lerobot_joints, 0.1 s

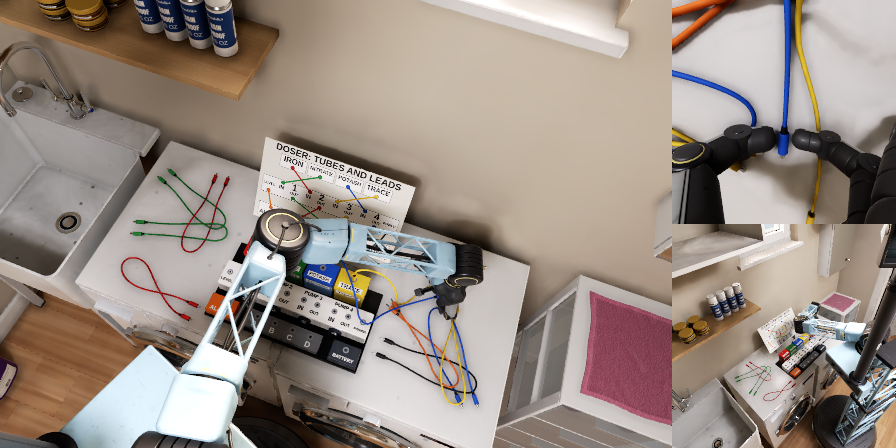R joints -31 105 -77 81 -72 -76 70, 805 -99 6, 5 7 -100, 56 83 8, 15, tips 0 -20 158, 30 122 159, 0 18 160, -30 124 157. Torso joints 765. Base. Camera 169 -161 1401, 39 28 -88, 64 -76 5
{"j1.pos": -31.0, "j2.pos": 105.3, "j3.pos": -76.6, "j4.pos": 80.5, "j5.pos": -71.8, "j6.pos": -76.2, "j7.pos": 69.5, "grip.pos": 10, "thumb_x.pos": 0.0, "thumb_y.pos": -20.3, "thumb_z.pos": 157.8, "index_x.pos": 30.3, "index_y.pos": 122.4, "index_z.pos": 159.1, "middle_x.pos": 0.0, "middle_y.pos": 18.3, "middle_z.pos": 160.4, "ring_x.pos": -30.3, "ring_y.pos": 124.5, "ring_z.pos": 156.8, "t1.pos": 764.5, "forward.pos": 0.0, "left.pos": 0.0, "turn_left.pos": 0.0}

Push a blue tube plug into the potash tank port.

{"j1.pos": -31.0, "j2.pos": 105.2, "j3.pos": -76.6, "j4.pos": 80.6, "j5.pos": -71.8, "j6.pos": -76.2, "j7.pos": 69.4, "grip.pos": 8, "thumb_x.pos": 0.0, "thumb_y.pos": -18.3, "thumb_z.pos": 158.8, "index_x.pos": 30.3, "index_y.pos": 124.4, "index_z.pos": 157.1, "middle_x.pos": 0.0, "middle_y.pos": 16.2, "middle_z.pos": 160.4, "ring_x.pos": -30.3, "ring_y.pos": 124.5, "ring_z.pos": 156.7, "t1.pos": 764.5, "forward.pos": 0.1, "left.pos": 0.0, "turn_left.pos": 0.0}
